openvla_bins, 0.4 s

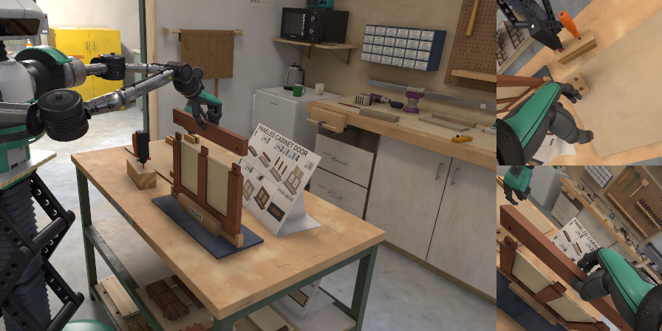R -135 -124 1276, 1 90 44, 65 -34 68, 13, tips 20 39 121, 22 68 124, 3 65 123, -10 40 66, -21 39 60. L -214 -174 1731, 36 70 62, 64 -67 38, 70, tips 15 -4 125, 23 -89 125, 6 -89 125, -10 -40 66, -21 -39 59. Base. Camera 700, 6 -93 -37

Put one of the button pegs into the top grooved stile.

127 134 131 128 128 128 0 128 128 128 128 128 128 128 128 128 128 128 128 128 128 128 128 128 128 128 128 128 187 128 128 128 128 128 128 128 128 128 128 128 128 128 128 128 128 128 128
